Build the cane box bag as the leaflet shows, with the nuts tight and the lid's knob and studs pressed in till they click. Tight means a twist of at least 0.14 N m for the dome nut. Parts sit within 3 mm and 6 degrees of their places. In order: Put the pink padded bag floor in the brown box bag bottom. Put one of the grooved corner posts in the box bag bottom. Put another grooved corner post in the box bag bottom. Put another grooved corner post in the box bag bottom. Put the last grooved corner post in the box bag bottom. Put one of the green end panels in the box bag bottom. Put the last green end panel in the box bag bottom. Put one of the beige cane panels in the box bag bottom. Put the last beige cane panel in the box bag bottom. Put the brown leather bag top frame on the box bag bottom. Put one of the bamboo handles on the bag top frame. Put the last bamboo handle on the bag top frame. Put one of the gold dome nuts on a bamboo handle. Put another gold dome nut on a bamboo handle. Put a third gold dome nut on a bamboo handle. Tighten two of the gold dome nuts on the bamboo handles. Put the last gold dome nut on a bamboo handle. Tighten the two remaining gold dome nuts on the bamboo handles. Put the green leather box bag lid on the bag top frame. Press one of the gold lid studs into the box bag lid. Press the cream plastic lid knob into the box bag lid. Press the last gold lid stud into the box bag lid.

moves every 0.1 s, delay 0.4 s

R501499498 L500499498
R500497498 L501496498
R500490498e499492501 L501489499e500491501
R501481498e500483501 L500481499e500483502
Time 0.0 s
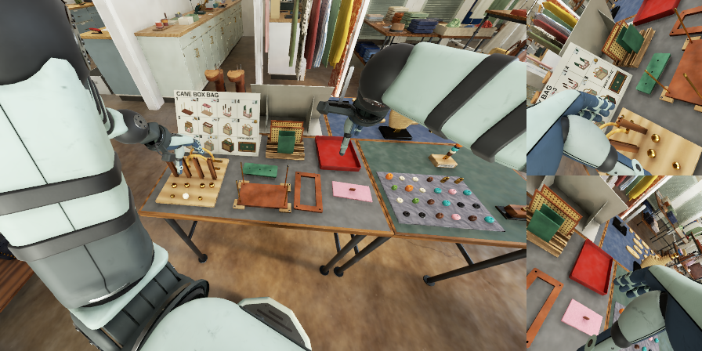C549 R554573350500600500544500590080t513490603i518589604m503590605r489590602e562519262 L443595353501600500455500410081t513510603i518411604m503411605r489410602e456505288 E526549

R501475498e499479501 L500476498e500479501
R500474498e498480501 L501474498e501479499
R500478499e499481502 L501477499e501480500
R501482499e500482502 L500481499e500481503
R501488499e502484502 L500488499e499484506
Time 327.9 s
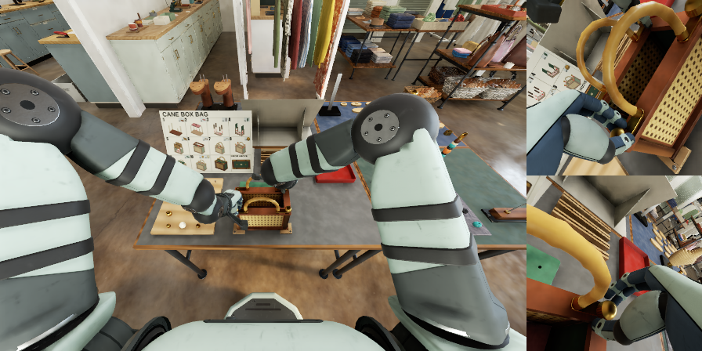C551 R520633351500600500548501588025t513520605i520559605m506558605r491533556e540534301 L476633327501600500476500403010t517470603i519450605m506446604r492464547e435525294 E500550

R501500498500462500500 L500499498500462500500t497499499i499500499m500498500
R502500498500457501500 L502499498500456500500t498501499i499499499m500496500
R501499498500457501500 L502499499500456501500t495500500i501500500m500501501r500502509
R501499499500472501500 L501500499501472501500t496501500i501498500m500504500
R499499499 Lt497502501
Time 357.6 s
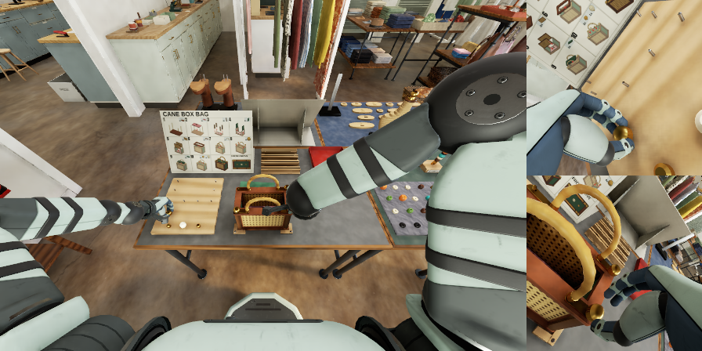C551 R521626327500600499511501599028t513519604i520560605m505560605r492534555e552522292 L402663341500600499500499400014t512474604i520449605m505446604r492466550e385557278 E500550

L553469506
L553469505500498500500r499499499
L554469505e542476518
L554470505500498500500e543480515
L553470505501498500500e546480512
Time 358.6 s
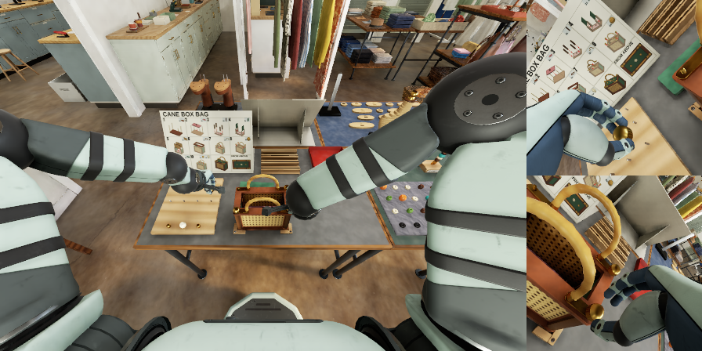C551 R521627327500600499511501599028t513519604i520560605m505560605r492534555e551522292 L454630347500600500506500400014t512474604i520449605m505446604r491464547e419530293 E500550

L506516500
hold
hold
L500499498
hold
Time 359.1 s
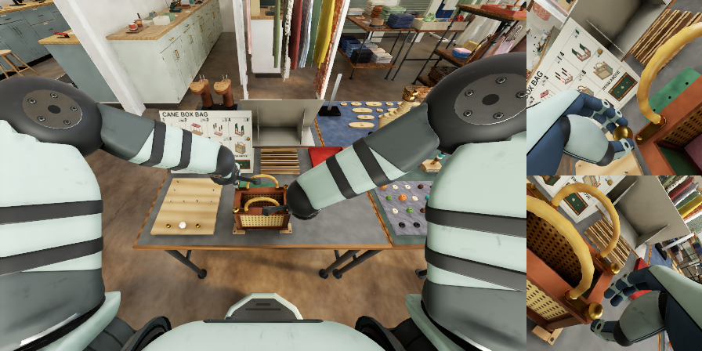C551 R520627327500600499511501599028t513519604i520560605m505560605r492534555e551522292 L476627350500600500509500400014t512474604i520449605m505446604r491464547e439529298 E500550

hold
hold
hold
hold
L499499498
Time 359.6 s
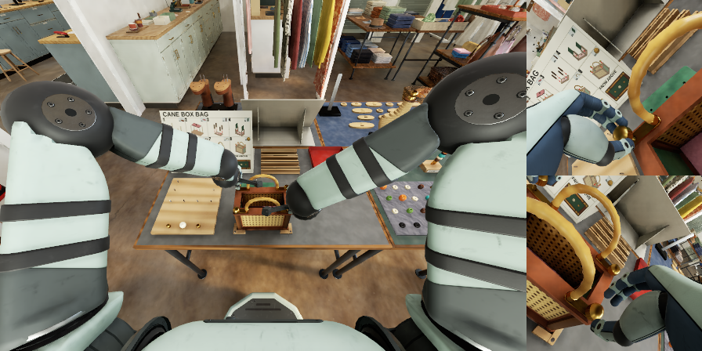C551 R520626327500600499511501599028t513519604i520560605m505560605r492534555e551522292 L476629350500600500509500400014t512474604i520449605m505446604r491464547e440530299 E500550

hold
L499500499
hold
hold
L500500499
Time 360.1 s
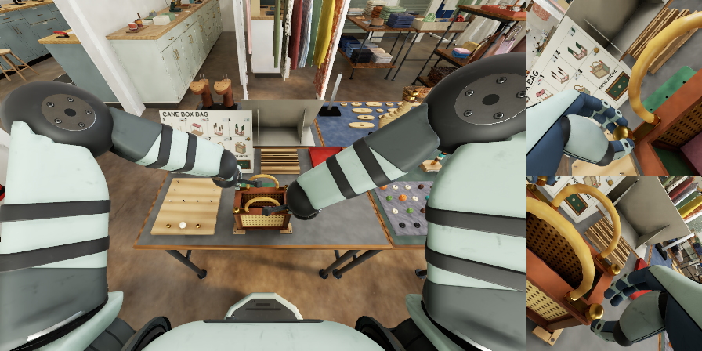C551 R520627327500600499511501599028t513519604i520560605m505560605r492534555e551522292 L476629350500600500509500400014t512474604i520449605m505446604r491464547e440530299 E500550

L501502498
L501504498
L501504499
L500502499
L500502499
L500502499
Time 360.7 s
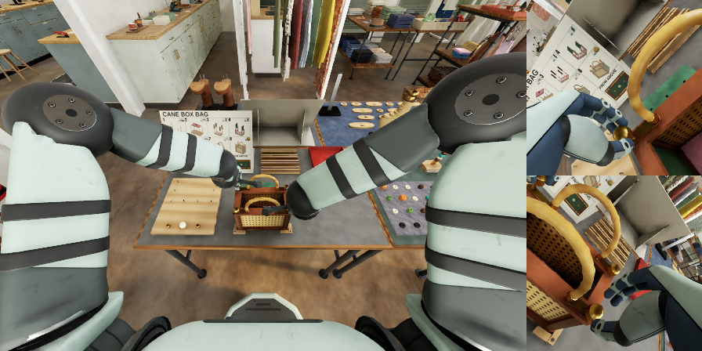C551 R521627327500600499511501599028t513519604i520560605m505560605r492534555e551522292 L476629350500600500509500400014t512474604i520449605m505446604r491464547e440530299 E500550

L500502499
L500502499
L500502499
hold
L500500498
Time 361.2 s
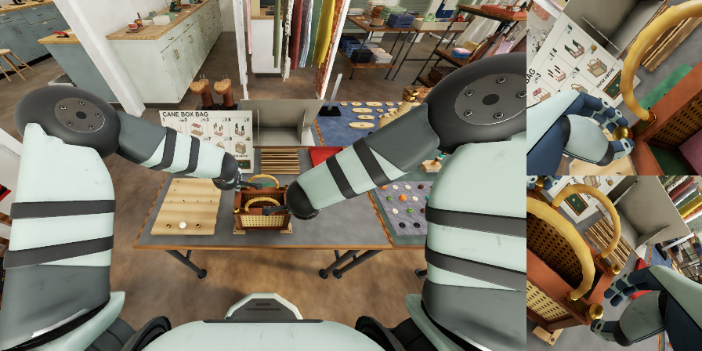C551 R521627327500600499511501599028t513519604i520560605m505560605r492534555e551522292 L476631350500600500509500400014t512474604i520449605m505446604r491464547e441532300 E500550

hold
hold
R500505500i500499500
R499511501501499500500
R499511501 L500500499
R500508499t500502500i500498500m500498500
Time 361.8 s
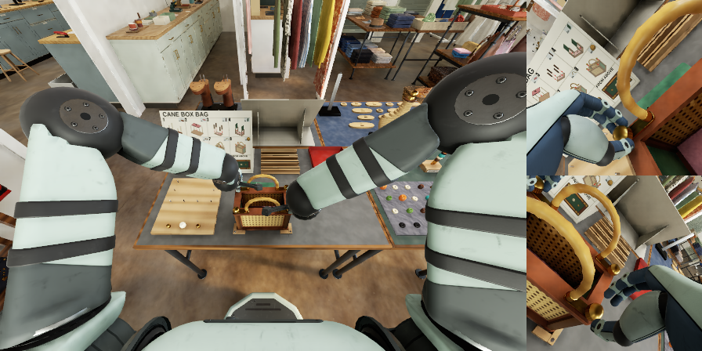C551 R520627327500600499511501599028t513519604i520560605m505560605r492534555e551522292 L476632350500600500509500400014t512474604i520449605m504446604r491464547e441532300 E500550

R500504499t500505500i500495500m500495500
R500502499i500495500
R500501499t500504500i500495500m500495500
Rt500501500i500499500m500499500
Rt500505499i500498499m500498499r500500499
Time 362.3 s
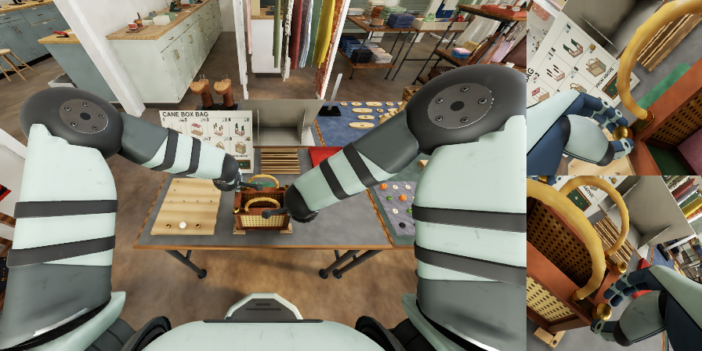C551 R520631328500600500510500600027t513519604i520559605m505559605r492534555e549525295 L476632350500600500508500400014t513474604i521449605m504446604r491464547e441532300 E500550

Rt501512496i499495498m500495497r500500498
Rt502519493i499492497m499492496 Lt502489497i498507498m501504499
Rr500500497
R500499499500503500500t501517494i499492497m499492497 L500500499500503500500
R501498499500517500500i499493498r500500498 L499499499500517500500t502491498i498507498m500503500
R500498500500531500500r500500498 L498499498499532500500t502492498i499506498m500503499
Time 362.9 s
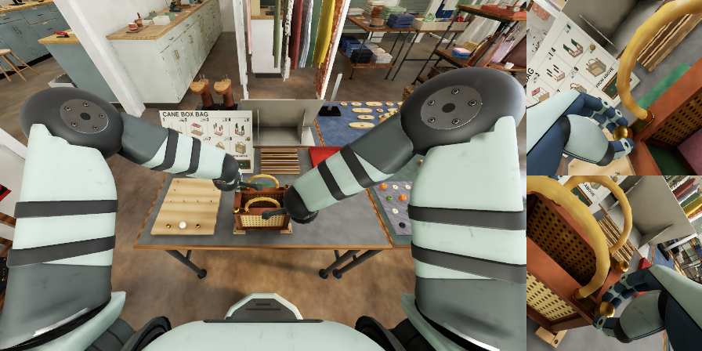C551 R520632328500600500510500600015t513525604i520552605m505553604r492534554e549525295 L476632350500600500509500400014t513474604i520449605m504446604r491464547e441532300 E500550

R499498500501537500500r500500498 L497499498499538499500t501493498i499505498
R499498499501538500500 L497499499500539499500t499495498i499504498m500502499r500500501
R500498499500538500500r500501498e480513504 L499500499501538500500t497497499i499504499m500501500r501500502e468513497
R500499499500535500500t501513496i499495498m500494498 L500499499501535500500t498498499i500503499
R501499499500519500500t500504499i500498499m500498499r500499500 L500499500500520500500t500499500i500501500r500500499
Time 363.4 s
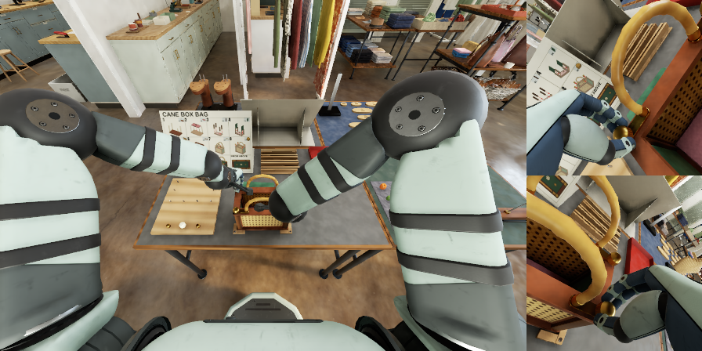C551 R520632328500600500540500592013t513526604i520551604m504553604r492534551e540526295 L476632350500600499476499403014t515474604i520448606m505446605r491464547e433532299 E500550

R501498499500499500500t500499500i500501500m500500499r500499501 L499499500500500500500t501500500i500499500m500500499
R501499499500476500500m500501500 L500499499500476500500m500499500
R501499498500458500500t500499500i500501500 L501499498500458501500t500501500i500499500
R502499498500451501500i500501500m500501500 L502499498500452501500m500499500
R503500498499451501500t500499500i500502500m500501500 L502499499500451500500t500503500i500499500m500497500
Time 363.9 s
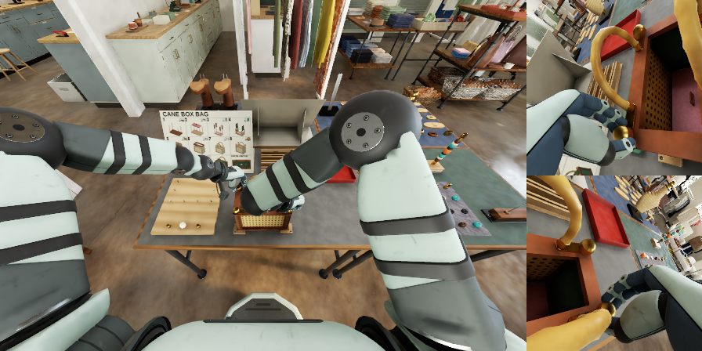C551 R521632328500600500581500559014t512525604i520551604m504554605r492534549e531531295 L476632349501600500431500428016t515475604i520447606m505446605r492464548e419536297 E500550

R502500498500453500500e546491499 L502498500501453500500t500502500i499499499
R501500499500457500500e538489493 L502499500501457501500
R500500499500460501500i500502501m501501501r500500504e534490490 L501499499500459500500t497500500i500502499m500501500r500502507
R499499499500460501500i500498501m501497501r500500506e532494492 L500499498500459500500t497497500i500504500m500505500r501502509
R499499499500459501500t500504499i499500500m501499500e536502497 L500500498500459500500
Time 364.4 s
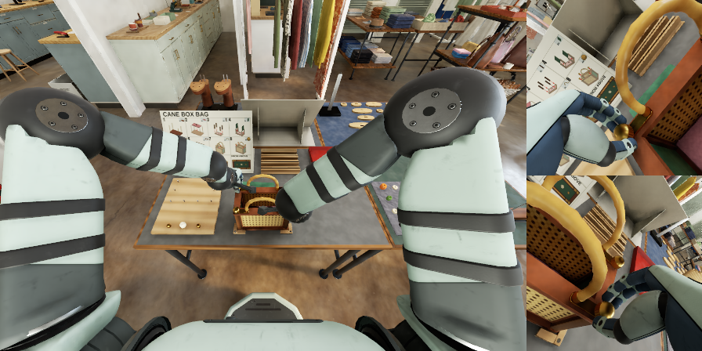C551 R520632328500600500514500599019t513523604i520553605m504556604r492533550e544525295 L476632350501600499502499400020t516477604i520444606m505443605r491464546e435532300 E500550

R500499500500462501500t501512497i499495498m500495498r500501500 L501500499500462500500t499498500i500499500m500501500r500500504
R500499500500478501500t502520494i498492497m500492496r500500497 L501500499500479500500t500493498i500502499m500501499r499500500e521509500
R499499500500499500500t501519494i499491497 L500500498500500500500t501488496i499505498m500504497r500500497
R498499499499519500500r500500498e495501502 L498499498500520500500t501486495i499506498m499507497
R498499499499534500500r500500498e490504506 L497499498500534500500t501491497
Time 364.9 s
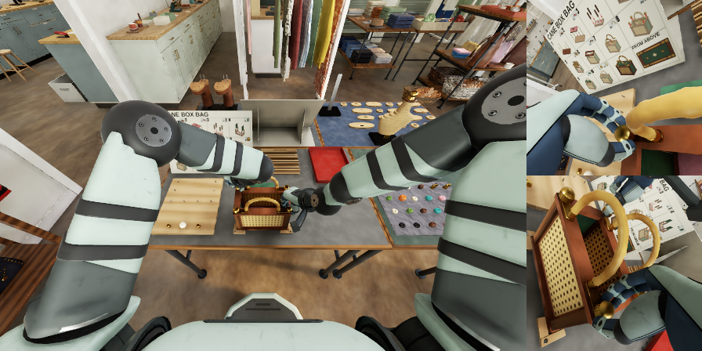C551 R520632328500600500442500581018t513524604i520554605m505555605r492533555e562521291 L476632350501600500572500431018t513476605i520446606m505445605r492466555e458537302 E500550

R498499499500539500500r500500498e479506510 L498498499500539500500t500489496i499506498r500500498
R499499499501540499500r500500498e468508513 L498498499500540500500t499487495i499507498m500507497r500500498
R499498500501540499500r500500498e456507510 L498499499500540500500t499485495m500507497r500500498
R498498500500542499500 L498499499500541499500r500500498
R499499500500545499500 L498499499500545499500i499508498m500508498r500500498
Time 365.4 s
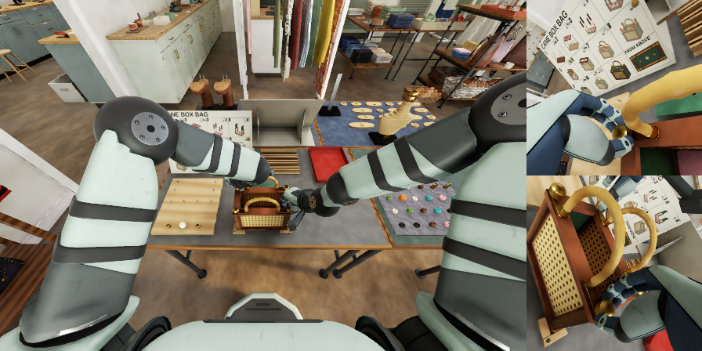C551 R520632328499600499461500592014t512526604i520553604m506553604r492534551e565523292 L476633350500600500554500416014t515472603i520447605m505445605r492466552e457535301 E500550

R499498500501549500500t503517494r500501499 L498499499500549499500r500499498
R499498500501552500500e464514502 L498499500500551500500
R500499500500549500500t503513496i499495498m499494498 L499499500501549500500t498489496i499506498m500507497
R500499499500528500500t501504499i500498500m500498500 L500499500501529499500t499496499i500502499m500502499
R500499499500503500500t500499500i500501500m501500500r500499501 L500499500500503499500t500500499i500499500m500499500r500501501
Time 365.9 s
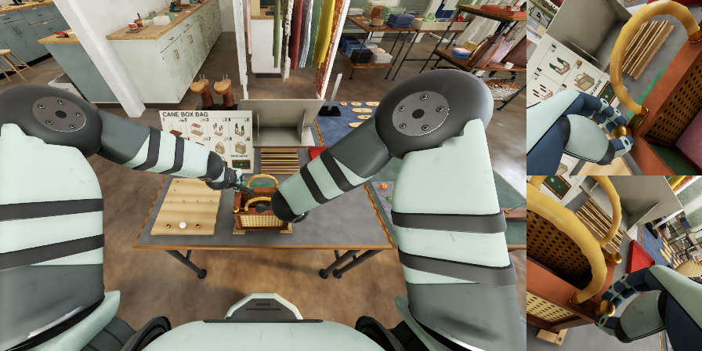C551 R520632328500600500539501592014t511526604i520552604m506554604r492534549e542526295 L476632349500600499477499403013t514471603i520447605m504445605r492466549e435531299 E500550

R501499498500477500500m501500500 L501499499500477500500t500501500
R502500498499458500500t500499500i500501500m500500499 L501499498500459501500i500499500m500499500
R502500498499451500500t500499500i500502500m500501499 L501499499500452501500t500500499i500499500m500499500
R502500499500451501500 L502499500501451500500t500500499i499499500m500498500
R502500499500454501500i500501500m500501500e546491499 L502499500501454500500m500499500
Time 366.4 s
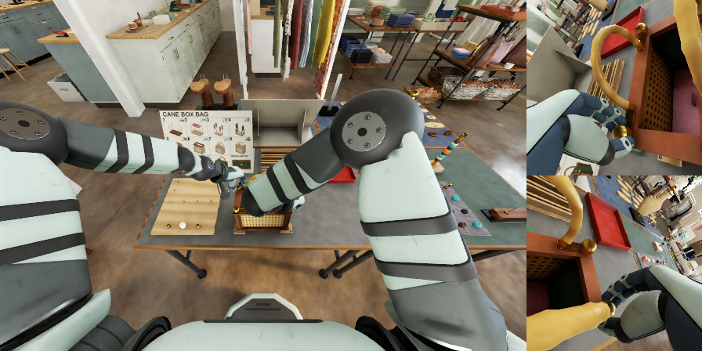C551 R520632328500600500576500565016t511525604i520553605m506555605r492534549e531530295 L476632349501600499437500422016t515473604i520446605m504444605r492466549e422535297 E500550

R502500499500457500500e539489493 L502499500500457500500t500499500m500501500
R500500499500460500500t501500500i500502501m499501501r500500503e534490490 L501499499500458500500t499504501m501500500r500500504
R499499499499460501500i500498501m499497501r500500506e531494492 L500499499500459500500i500503500m501504500r500500506
R499499499499459501500e535501497 L499500499500459500500t499500501i500501500m501501500
R500498500500462501500t501502500i499499500m500499500 L500500499500462501500t500492498i500503499m500504498r500500502
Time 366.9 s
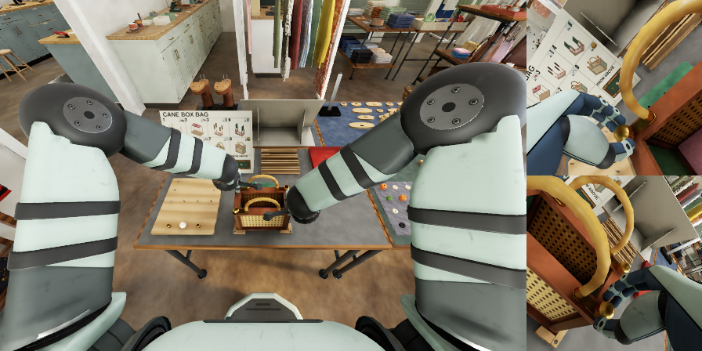C551 R520632328500600500498500600020t511523604i520555605m506556604r492534549e547524294 L476632350500600499518499402020t514476603i520444605m504442605r492466549e443531299 E500550

R500499500500479501500t501509499i499496499m500497499r500501500 L501500498500479501500t501483495i499506498m500506497r500500498
R500500499500499501500t502517495i499493497m500494497r500500498 L500499498500500500500t501481494i499509498m499509497
R498500498500519500500t501517495i499491497e496502503 L498499498500520499500t501485495m499510496
R497499498500533499500t502517494i498490496m500494497r500500498e489503506 L497499498500533500500r500500498
R498499499500539499500t503517494i498490497r500500498e478505509 L498499499500539500500t499491497i499505498m500507497r500500498
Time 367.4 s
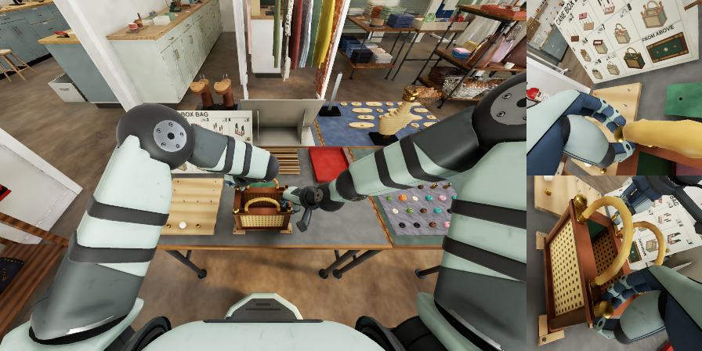C551 R520632328500600500434500575019t512523604i520554606m505555605r492533555e565522290 L476632350500600500579500438017t513475604i520446605m505445605r492466555e462538302 E500550

R498499499500540500500r500500498e468508512 L498499499500540500500t498489497i499506498m500507498r500500498
R498498500501540500500r500500498e457507510 L498499499500540499500t499487495i499507497m500508497r500500498
R498498500501542500500 L498499499500542499500t499485495r500500498
R498498500501546499500t505516494i498491497r500500498 L498499499500545500500t499484495i499508498m500509497r500500498
R498498500501549499500 L498500499500548500500r500499498
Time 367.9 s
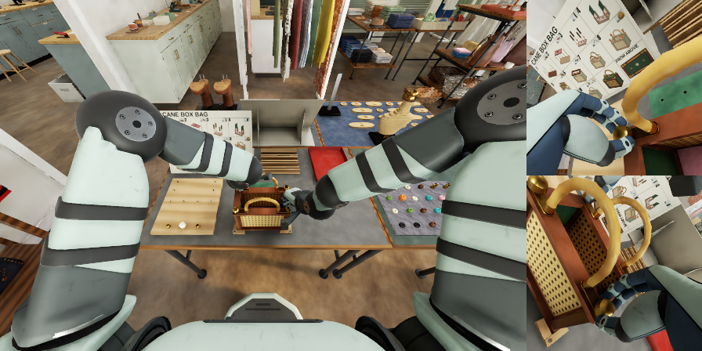C551 R520632328500600499476501597013t511527604i520553605m505552604r492534552e562523293 L476632350500600499541499409014t515473603i519447605m504446604r492466551e455533300 E500550

R498498500501551500500t505514495i498492497m500496498r500501498 L498500499500551499500
R499499500501549500500r500501498e475517505 L499500499500549499500
R499499500500532500500 L499500500501531499500t498486495r500499499
R500499500500512500500t505516495i498491497m500494498r500501499 L500500500500512500500t498487496i499507498
Ri498490497r500501499 Lt497488496i499506498m501508497
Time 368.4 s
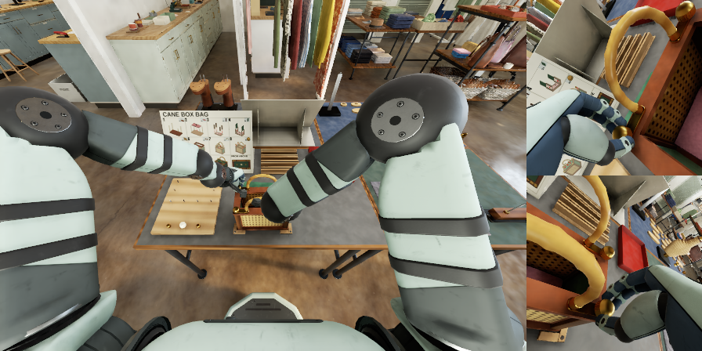C551 R521632328500600500556500583013t511527604i520553605m505552604r492534549e536526294 L476632350500600499459499409013t514472604i519448605m504446605r492466548e431531298 E500550

R500499499 L500500498500500500500t497489496m501507497r500499500
Rr500501499 L499500499t497494498i500503499m501505498
Li500502499
Rt504512496i499492498m500495498 Lt498496499m500504499
R499499500500497500500t501504499i499497499m500498499 L499500499500497500500t500498500i500501500m500502500
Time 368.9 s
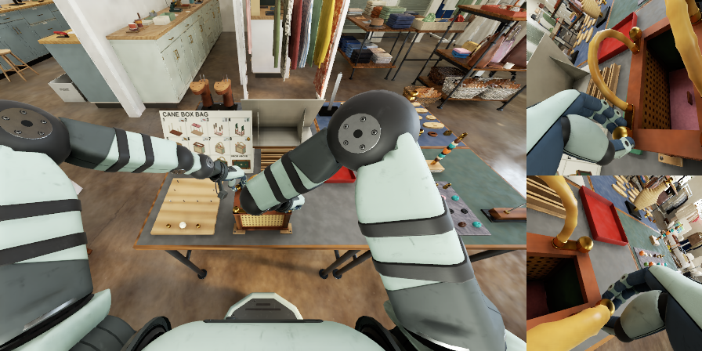C551 R520632328500600500583500556013t512527604i520554605m505553604r492535547e529531295 L476632350500600500428500431013t513473604i519448605m505446605r492465547e422534297 E500550

R499499500500491500500t500499500i500501500m500501500r500499500 L500500499500491500500t500499500i499500500m499500500
R500499500500475500500 L500500499500475501500t500500499e511496502
R500499500500459501500t500499500i500501500m500501500 L500499499500459501500t500501500i499499500m500499500
R501499499500451501500m500501500 L501498499500452500500
R502500498500451500500t501500500i500502500m500501500 L502498499500451500500t500502500i500500499m501498500
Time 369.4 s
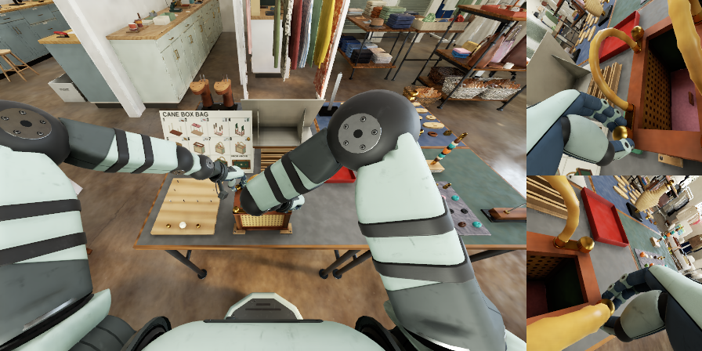C551 R520632328500600500581500559014t512526604i520555605m505553604r491536546e529531295 L476632350501600500431500428015t513474604i520447605m506445605r492464547e421535297 E500550

R502500498500454500500i500501500e544491499 L503499499501453500500
R502500499500458501500t500500499e539489493 L502499499501457501500
R501499499500459501500t501500500r500499504e535489490 L501499499500459500500i501498500m500501500r500502504
R500499499500460500500i500496500m500497500r500498509e531494493 L500499499500459500500t500497500i501502501m500504500r500502508
R499499500500459500500t501503500i499499500m500499500r500499508e534502498 L500500498500459500500r500502508
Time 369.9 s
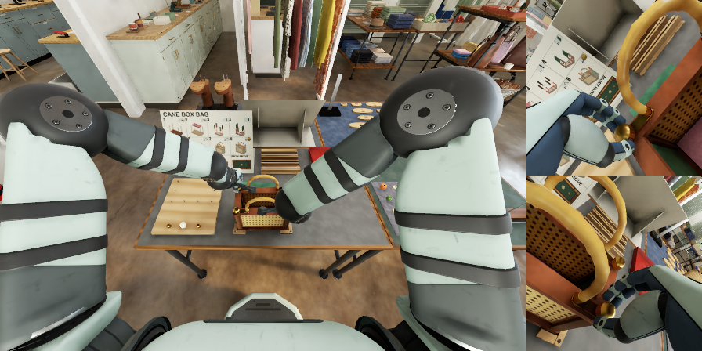C551 R520632328500600500514500599020t512524604i520556605m505556605r492535547e542525294 L476632350501600499502499400020t512477604i519445605m506444605r492464547e438531299 E500550

R499499500500462501500t501510498i499496499m500497499r500500504 L501500498500462500500
R500499499500478501500t501517495i499493498m500494498r500501498 L501500499500479500500t501495499i499501499m499503499r500500501
R500499499500499501500t501520493i499492497m500492497 L500500499500500500500t502488496i499504498m499507497r500500498
R498499499499519500500t500518494i499491498e495501502 L498500498500519500500t502483494i498507497m499510495
R498499499499532499500i498491497m500493497r500500498e490502505 L498499498500533500500r500500497
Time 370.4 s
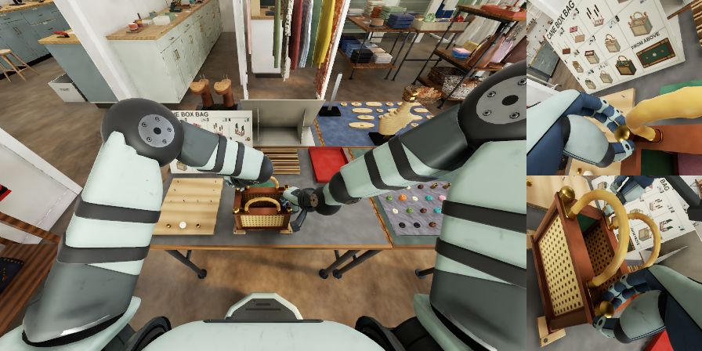C551 R520632328501600501442500581018t513524604i520555605m505554605r492534554e561521291 L476632350501600500572499431018t512476604i521446606m506445606r492466555e459536301 E500550

R498499500500537499500r500500498e472500506 L498499499500538500500t499490497i499505499m500508497
R499499500500539500500r500500498e458501506 L498499499500539500500t498488497r500500498
R499499500500539500500t502517494r500500498e459506508 L498499499500539500500t498486495i500506498m500509497r500500498
R499499500500540500500e460510508 L499499499500540500500t498484494i499507498r500500498
R499499500501544500500t502516495i499493498r500501498 L499499499500544499500r500500498
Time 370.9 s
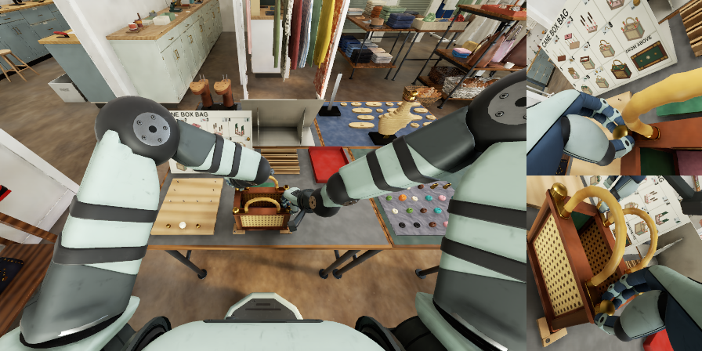C551 R520632328500600500460500592013t513527604i520553605m505553604r492534551e564523291 L476632350500600500555500417013t515472603i519447604m505446605r492466553e458535301 E500550

R499498500501547499500e455510500 L498499499500547499500t498484494i499506498r500500498
R499499500500550499500 L498500499500550499500t498485494r500499498
R500499500500551500500t502514495i499494498m500495498r500501499 L499500500500551499500t498487495i499505498m500508497
R500499499500534500500t501506498i499498499m500498499r500500499 L499499500501534499500t499495499i499502500m500504499r500500501
R500499499500508500500t501499500i499500500m500499500r500500501 L500499500501508500500t501500500i500499500m500499500
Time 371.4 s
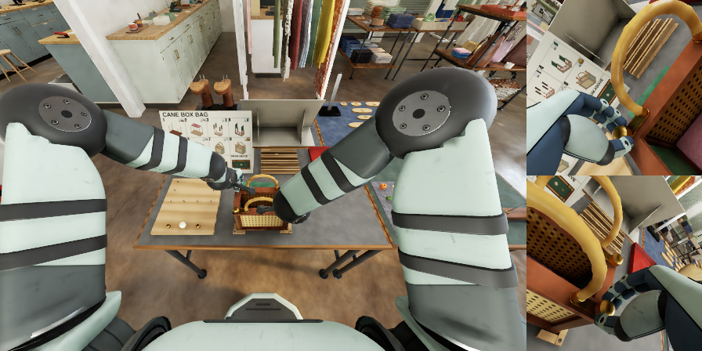C551 R520632328499600500536500593014t513527604i520553605m505553604r492535548e541525294 L476632350500600499480499402013t514472604i520448605m505446605r492466550e437531299 E500550

R502500498499482501500i500501500m500499500r500499501 L501499499500482501500t500501500
R502500498499461501500t501498500m500500499 L501499498500461500500i500499500m500499500
R501499499500452500500i500501500m500501499 L501499499500452500500t499500500m500499500e536493505
R502500499500451500500t500499500i500502500m500502500 L501499499500452500500t500501500i500499500m500498500
R502500499500453500500i500501500m500502500e545491500 L502499499500453500500m500499500
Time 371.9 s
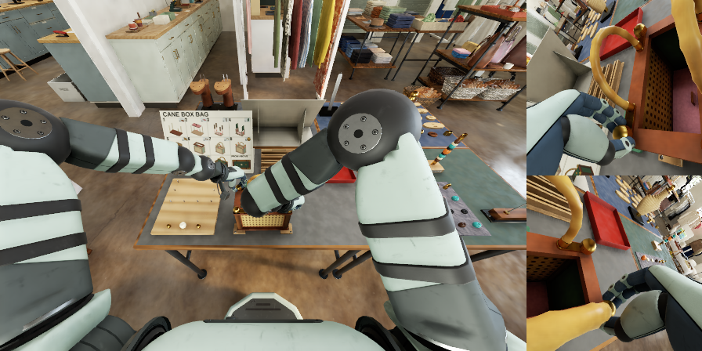C551 R520632328500600500577500563016t512526604i520554605m505554605r492535548e530530295 L476632350500600500435500424016t515474604i520446605m505445605r492466549e422534297 E500550

R502500499500457501500m500501500e539488494 L502499500501456501500
R501500499500460501500i500499500m500499500e534489491 L502499499500459501500
R500499499500460500500i500498501m501498501r500499507e532494493 L500499499500459500500t499501500i500502500m501504500r500500506
R499499499499459500500i500497501m501497501e526498496 L499500499500458500500t499498500i500500501m501501500
R499499500499460501500t500503499i500501500m500501500e518502500 L500500499500460500500t500492498i499503499m500504498r500500503
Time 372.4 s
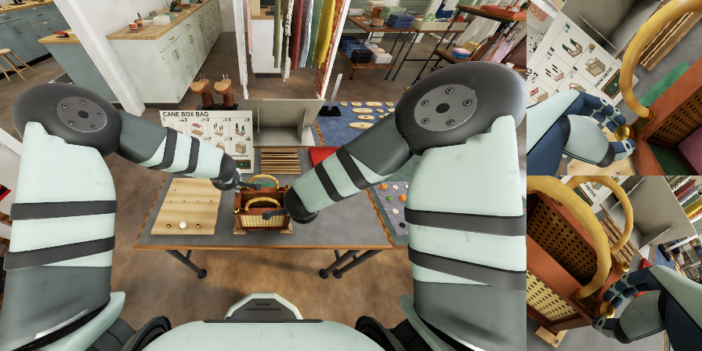C551 R520632328500600500501500600021t513523604i520556605m505556604r492535548e546524294 L476632350501600499515499401020t514476604i520444605m505443605r492466550e442531299 E500550

R500498500500474501500t500510498i499497499m500498499r500500501 L501500498500475500500t501483495i499506498m499507497r500499498
R500499499500495501500t501517495i499494497m500495497r500500498 L500500498500496500500t502480493i499509497m499509496r500500497
R498499499500516500500t501517495i499492497m500493497e489498500 L498499498500517500500t501485495i499507498
R497499499500532500500i499491497r500500498e482498500 L498499498500532500500t500491497i499504499m500508497r500500498
R497499499500539500500t502515495i499491498r500500498e478501503 L498499499500539500500r500500498
